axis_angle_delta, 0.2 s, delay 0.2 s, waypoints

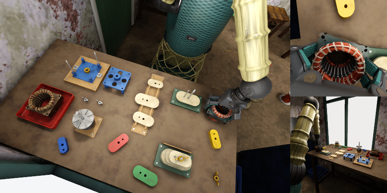R 618 212 27, 0 0 -100, -16 -99 0, 112. Camera 979 -91 642, -44 -7 -89, -32 94 9

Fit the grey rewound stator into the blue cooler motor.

position: 0.0 0.0 0.0; gripper: 9.1
